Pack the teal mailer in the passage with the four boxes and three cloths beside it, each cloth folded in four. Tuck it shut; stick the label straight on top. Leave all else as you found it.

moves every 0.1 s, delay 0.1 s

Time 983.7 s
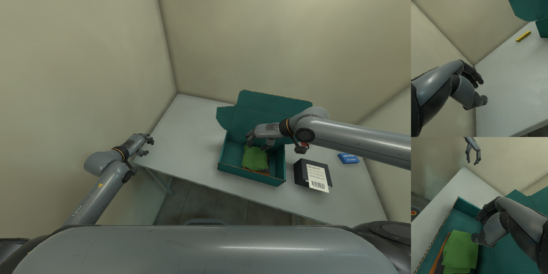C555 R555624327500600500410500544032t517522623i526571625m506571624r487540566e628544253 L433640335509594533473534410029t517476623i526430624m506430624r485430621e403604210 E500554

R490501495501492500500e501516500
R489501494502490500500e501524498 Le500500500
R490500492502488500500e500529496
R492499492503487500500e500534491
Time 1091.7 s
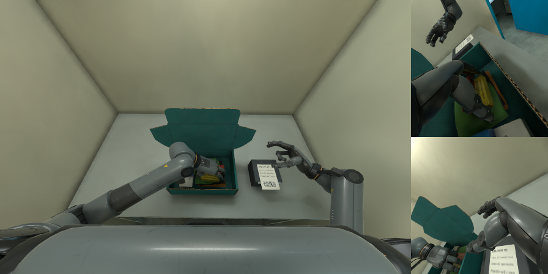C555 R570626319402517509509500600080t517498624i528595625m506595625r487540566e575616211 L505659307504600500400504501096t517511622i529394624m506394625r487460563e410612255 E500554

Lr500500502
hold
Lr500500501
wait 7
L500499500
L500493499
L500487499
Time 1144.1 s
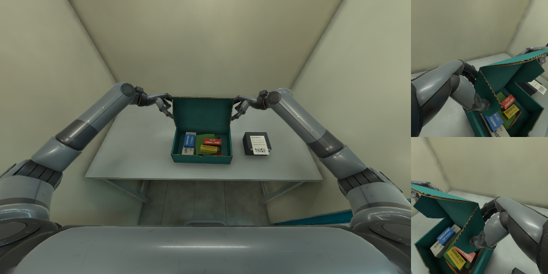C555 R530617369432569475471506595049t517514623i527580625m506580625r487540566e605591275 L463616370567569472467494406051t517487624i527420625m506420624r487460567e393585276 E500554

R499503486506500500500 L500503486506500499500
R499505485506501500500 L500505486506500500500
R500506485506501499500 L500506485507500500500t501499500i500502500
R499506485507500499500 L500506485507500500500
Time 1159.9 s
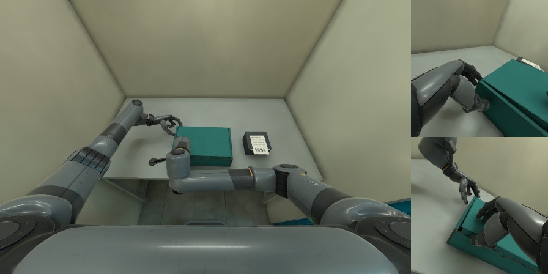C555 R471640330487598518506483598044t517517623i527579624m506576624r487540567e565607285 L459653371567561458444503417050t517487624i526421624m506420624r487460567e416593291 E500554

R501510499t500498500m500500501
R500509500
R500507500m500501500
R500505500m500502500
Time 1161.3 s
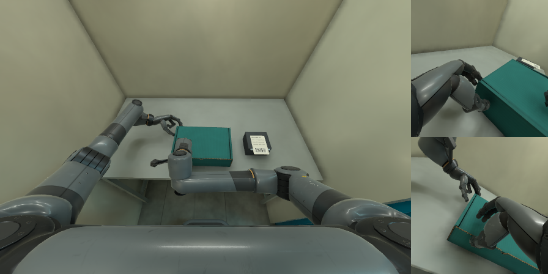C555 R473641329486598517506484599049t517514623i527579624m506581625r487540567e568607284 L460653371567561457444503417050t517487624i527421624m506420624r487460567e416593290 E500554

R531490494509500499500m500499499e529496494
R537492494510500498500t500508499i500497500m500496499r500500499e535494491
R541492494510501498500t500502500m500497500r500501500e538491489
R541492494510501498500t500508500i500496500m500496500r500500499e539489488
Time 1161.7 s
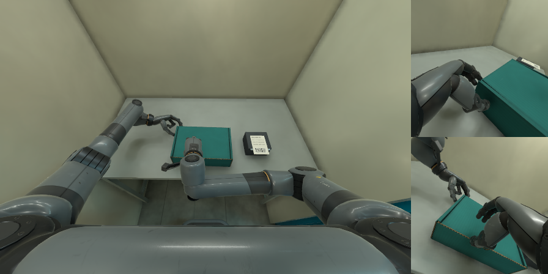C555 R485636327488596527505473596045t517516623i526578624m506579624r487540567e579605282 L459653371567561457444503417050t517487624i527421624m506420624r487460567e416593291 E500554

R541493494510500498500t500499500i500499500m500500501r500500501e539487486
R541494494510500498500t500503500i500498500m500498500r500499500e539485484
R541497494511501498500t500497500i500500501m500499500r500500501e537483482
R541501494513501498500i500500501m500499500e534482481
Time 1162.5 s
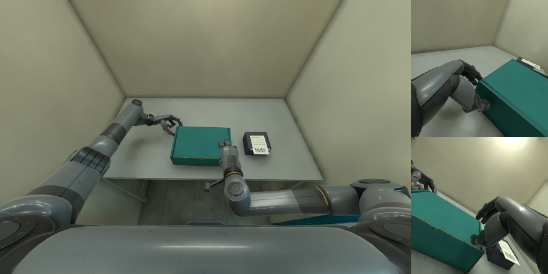C555 R521633323493581559505442581040t517519623i526575625m506575625r487540567e610591268 L459653371567561457444503417050t517487624i527421624m506420624r487460567e416593291 E500554

R540509493515500498500e517483484 Le503502500
R540509493514500498500e514484486
R540509494514501497500e511488488
R538509495515501497500e507492490
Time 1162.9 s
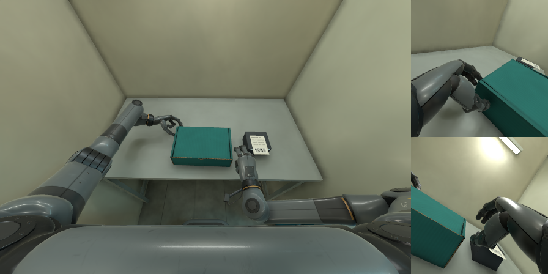C555 R538636321496566575504425566040t517518623i526575624m506575625r487540567e618583261 L460654371567561457444503417050t517487624i527421624m506420624r487460567e417594290 E500554

R536510497514501498500e504496493
R534513500510501499500
R531514502507500499500
R530515503507500499500
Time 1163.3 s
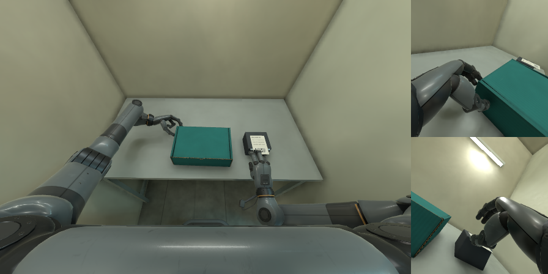C555 R554640320499551586502414551040t517518623i526575624m506575625r487540567e621580257 L459653371567561457444503417050t517487624i527421624m506420624r487460567e417594290 E500554

R530516503507501499500
R529516504506501499500
R524513503505501499500
R513506502
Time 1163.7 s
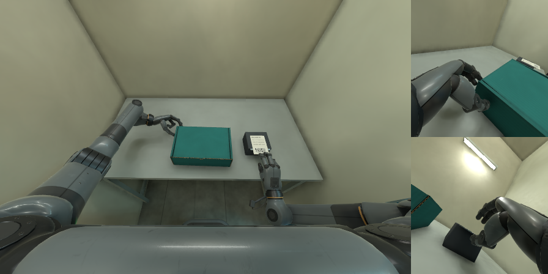C555 R567647322500541591501409541040t517518623i526575624m506575625r487540567e621582256 L459653371567561458444503417050t517487624i527421624m506420624r487460567e417594290 E500554

hold
R500500500500500499500
hold
hold
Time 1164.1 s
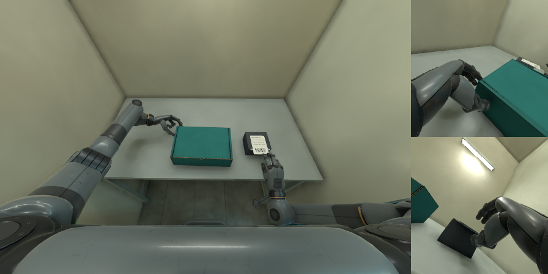C555 R570648322500539592500408539040t517518623i526575624m506575625r487540567e620582255 L459653371567561458444503417050t517487624i527421624m506420624r487460567e417594290 E500554

R499501507i500501500r500500499
R498502514501500500500t500506499i500498500m500497499
R498502517t500502500i500499500m500498500
R499502516501500500500t500503500e496503509
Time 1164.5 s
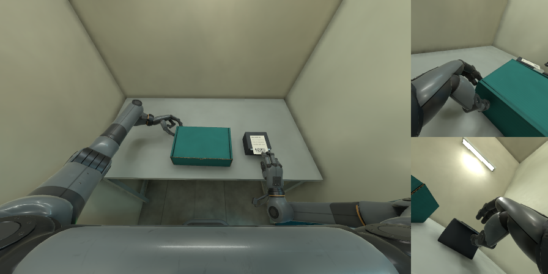C555 R570649325500538592500408538039t517519623i526575624m506574624r487540567e620583256 L459653371567561458444503417050t517487624i527421624m506420624r487460567e417594290 E500554

R499501514t501511499i500495500m500494499r500500498e496502509
R500501512t500502500i500496500m500497500r500500501
R500501511i500499500m500499500r500500501
R500501509t500506499i500496499m500496499r500500499
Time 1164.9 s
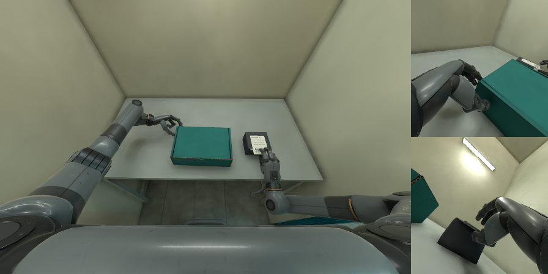C555 R570649332500537593500407537026t517527623i526571624m506569624r487540566e618584259 L459654371567561458444503417050t517487624i527421624m506420624r487460567e417594290 E500554

R500500505t500500501i500499500m500499500r500501500
R500500502t501507499i500496500m500496499r500500498
Rt500495501i500501501m500503501r500500501
hold
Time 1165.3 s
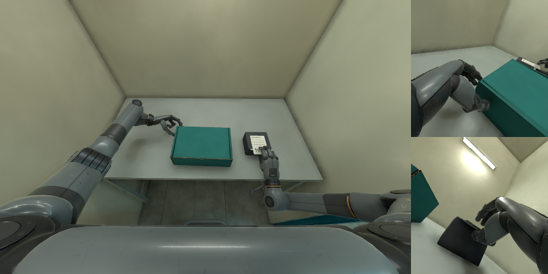C555 R570650334500537593500407537024t517528623i526569624m506568624r487541566e618585260 L459654371567561458444503417050t517487624i527421624m506420624r487460567e417594290 E500554

Rt499499501i500499500m500499501
Rt500504500i500495500m500496500
Rt500505500m500495500
Rt500505500i500496500m500495500
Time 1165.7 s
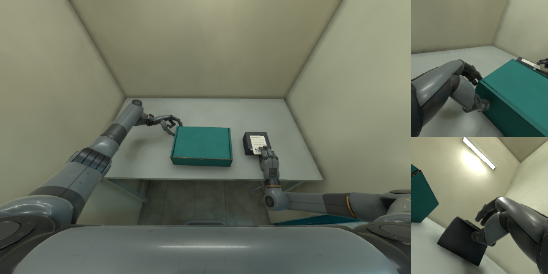C555 R570650334500537593500407537023t517527624i525568625m506567625r487540566e617585260 L459653371567561458444503417050t517487624i527421624m506420624r487460567e417594290 E500554

Ri500495500m500495500
Rt500503500i500495500m500495500
Rt500504500i500495500m500495500
Rt500504500i500495500m500495500
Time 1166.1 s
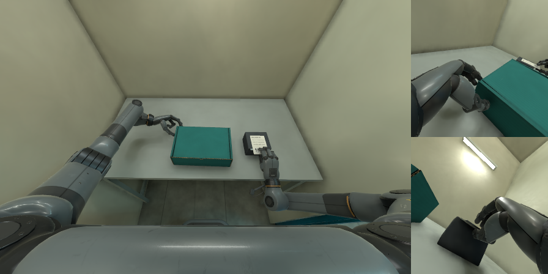C555 R570650334500537593500407537013t517532624i525561625m506561624r487540566e617585260 L459653371567561458444503417050t517487624i527421624m506420624r487460567e417594290 E500554

Rt500504500i500495500m500495500
Rt500504500i500495500m500495500
Rt500504500i499494500m500495500
Rt500504500m500496500
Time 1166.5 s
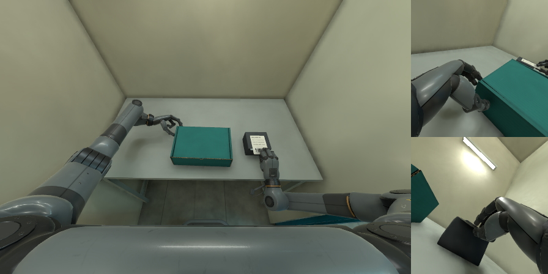C555 R570650334500538593500407538002t517537624i524556625m506555625r487540566e617585260 L459653371567561458444503417050t517487624i527421624m506420624r487460567e417594290 E500554

Rt500503499i500498499m500498499
Rt501510496i500496497m500496497r500500498
Rt502517493i499492496m500493495r500500497
Rt502518493i499491496m500492495
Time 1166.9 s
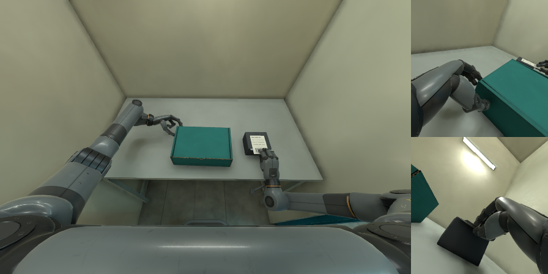C555 R570650334500537593500407537000t517538624i524554625m506554625r487540566e618585260 L459653371567561458444503417050t517487624i527421624m506420624r487460567e417594290 E500554

Rt502516494m500491496r500500497
Rr500500497
hold
Rr500500497
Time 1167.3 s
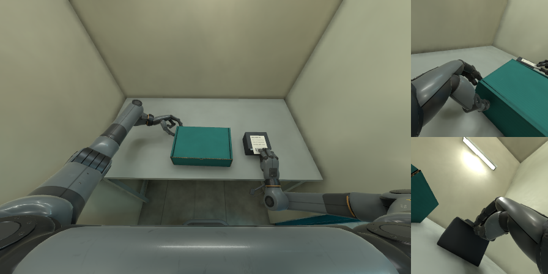C555 R570650334500537593500407537000t517540623i524554624m506554624r487540562e618585261 L459654371567561458444503417050t517487624i527421624m506420624r487460567e417594290 E500554

hold
R500500499t502514494r500501497
R500498499
R500496499
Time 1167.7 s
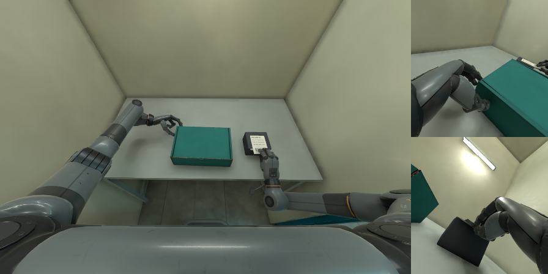C555 R570649334500537593500407537000t517540623i524554624m506553624r487541559e618585260 L459654371567561458444503417050t517487624i527421624m506420624r487460567e417594290 E500554

R500494499t502514495r500501498
R500492499
R500490500
R500490500
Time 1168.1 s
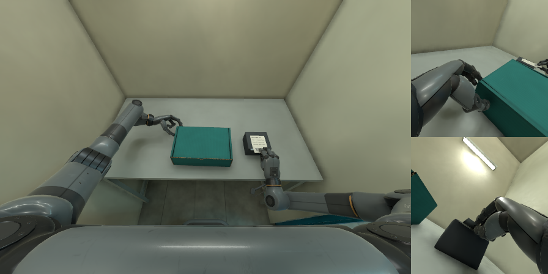C555 R570647334500538593500407538000t517541622i524553624m506553624r487542557e619583260 L459654371567561457444503417050t517487624i527421624m506420624r487460567e417594290 E500554

R500489501
R500488503
R500488504
R500488504
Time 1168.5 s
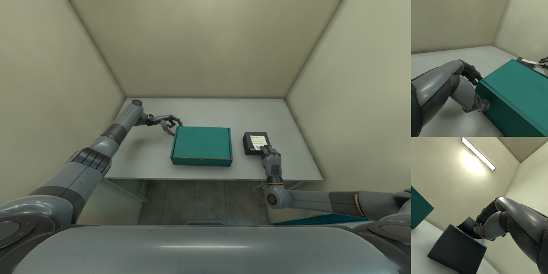C555 R570643335500538593500407538000t517541622i524553624m506553624r486542556e620580260 L459653371567561458444503417050t517487624i527421624m506420624r487460567e417594290 E500554

R500488503
R500489503
R500493502
hold
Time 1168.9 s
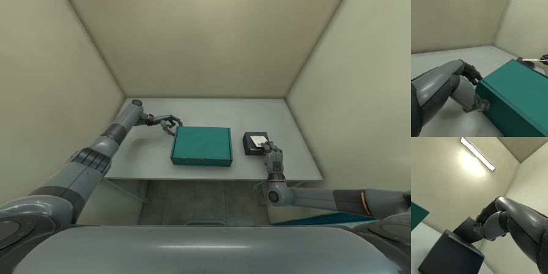C555 R570638337500538593500407538000t517541622i524553624m506553624r486542556e622577260 L459654371567561458444503417050t517487624i527421624m506420624r487460567e417594290 E500554

hold
hold
R500496501 L498496502
R500491502 L495492503
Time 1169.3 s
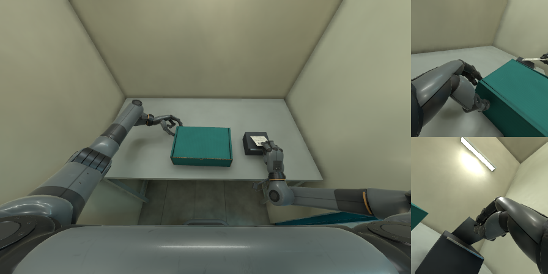C555 R570637337500538593500407538000t517541622i524553624m506553624r486542556e622576260 L459654371567561458444503417050t517487624i527421624m506420624r487460567e417594290 E500554

R499488502 L494490504
R499488502 L494490503
R498487502 L495489503
R496486502 L497489502501501500500t500497500i500503500m500503500
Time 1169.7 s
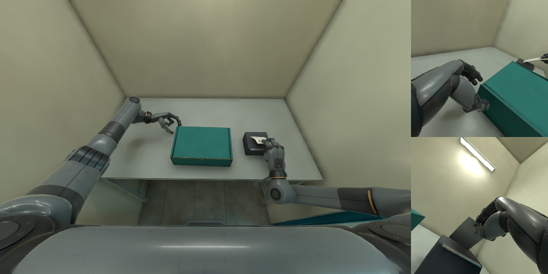C555 R569633338500538593500407538000t517541622i524553624m506553624r486542556e623573259 L457650373567561458444503417050t517487624i527421624m506420624r487460567e416592291 E500554

R493487502e501494503 L499487501504504502500t500495500i500505500m500505500
R491488501e500495505 L499486501507507503500t500495500m500505500
R494492501 L499491500505506502500t500495500i500504500m500505500
L500497500t500496500i500504500m500504500
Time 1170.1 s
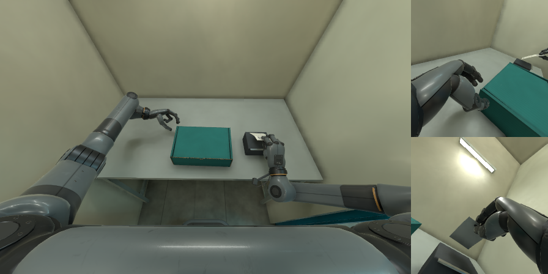C555 R567627339500537593500407537000t517541622i524553624m506552624r486542556e624570260 L456644373563565458440506420042t517483624i526425624m506424624r487460567e414590291 E500554

R500500500 Lt500499500i500499500m500501500
Lt500492499i500503500m500504499r500500499
R498500499 L501499499501500500500t500498500i500502500m500503500r500501500
R488498500500501500500 L501493499504504502500t500493500i499508500m500504500
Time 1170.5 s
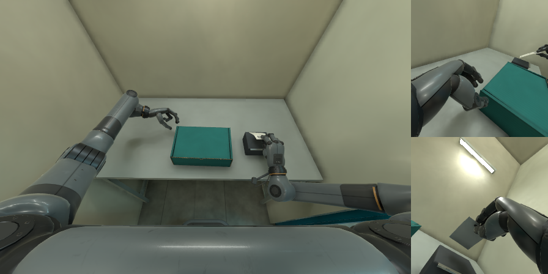C555 R566626339500538593500407538000t517541622i524553624m506552624r486542556e624570260 L456644373561566457438507422035t517479624i526427624m506428624r487460567e414590292 E500554

R477496501 L501486499508508503500t500497500i500504500m500504500
R471496502500501500500 L502483499510510504500t500496500i500504500m500504500
R471496502500501500500 L503485497510510504500t500496500i500504500m500504500r500499500
R471496501500502500500 L505488496510510504500m500504500
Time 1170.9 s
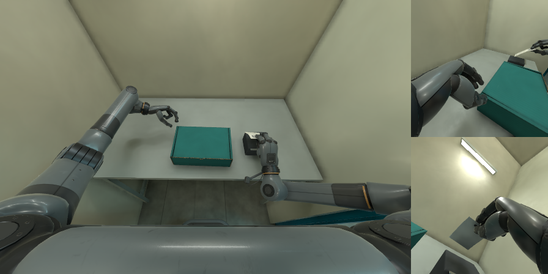C555 R558625339501538593500407538000t517541622i524553624m506552624r486542556e622575262 L456639373554573458430511429024t517473623i525433624m506433624r487460567e412589291 E500554

R471496501 L507490494511511505500t500497500i500504500m500504500
R468497501e486518512 L508491493512512505500t500496500i500504500m500504500
R467499501t503513495i499491496m500492495r500501500e484518514 L509493493511511504500t500496500i500504500m500504500
R466500502 L510493493511511504500t500496500i500504500m500504500
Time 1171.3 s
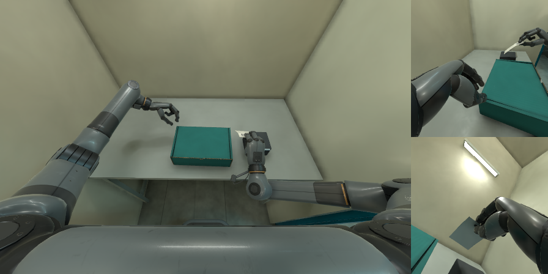C555 R545624340503538593501407538000t517541622i524553624m506552624r486542556e616582266 L459635371542583464419517444015t517470623i525438624m506438624r487460567e410588290 E500554

R466501502 L509493493511512505500t500496500i500504500m500504500
R465500501 L509493493511512505500t500496500i500504500m500504500
R466500501 L509494492511512505500t500496500i500504500m500504500
R466500501e476517512 L510495492512512505500t500496500i500505500m500504500
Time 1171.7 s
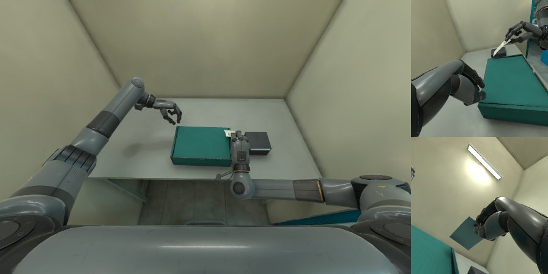C555 R531624340503537593501407537000t517541622i524553624m506552624r486543556e608591271 L462632369531591472409519462005t517465624i524442624m506443624r487459567e409588289 E500554

R466500501e475516512 L511496492512511504500t500496500i500505500m500505500
R467501501e475516510 L512498492510510504500t500496500
R469502501e476515508 L514499492510510504500t500496499i500502499m500502499e497499499
R474502501e478511506 L515500492510510504500t501486495i499507497m500506497r500500498
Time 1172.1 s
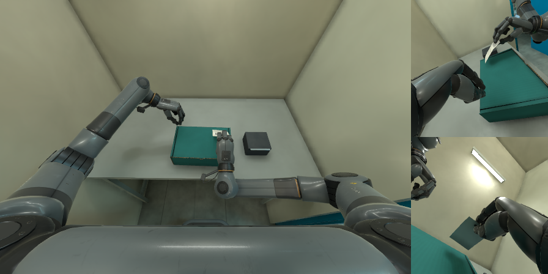C555 R516624341503537593501407537000t517541622i524553624m506552624r486543556e597599276 L467631366520596483403517481000t517460624i524447625m506448624r487459567e407589288 E500554

R478501501 L516501491509510504500t503476489i499513494m500510494r500500497
R481502501 L517503491509510504500t502483493i499510496m500507496r500500497
R483503500 L516502492509509503500t501492497i500506498m500502499r500500497
R484503500 L509501495506505502500t501500500i500502500m500498501r500500497
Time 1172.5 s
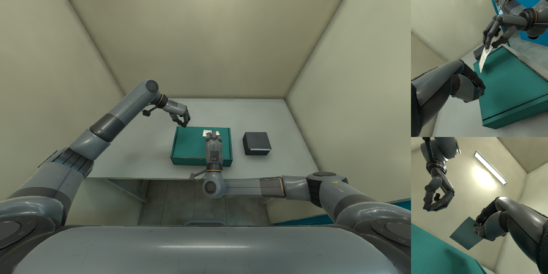C555 R506625341503537593501407537000t517541622i524553624m506552624r486543556e589604278 L473632363512599495401512498000t517456622i524448624m506451623r487459564e407589287 E500554

R484503500 Lt500500499i500502500r500500497
R483503500 Lr500500497
R484503501 Lt500499499i500502499r500499498
R490501500 Lr500499500
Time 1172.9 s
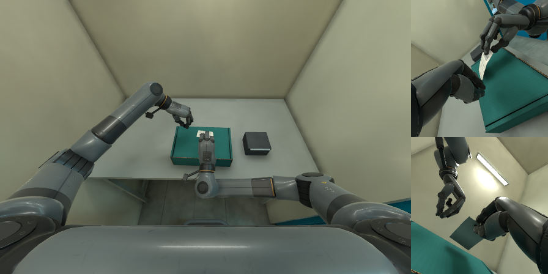C555 R499627341503537593501407537000t517541622i524553624m506552624r486543556e582607278 L475632362510599500401510503000t516459622i524448625m506449623r487459561e407589287 E500554

R497500500
L501500499m500501500r500500501
hold
L501500500t500497500
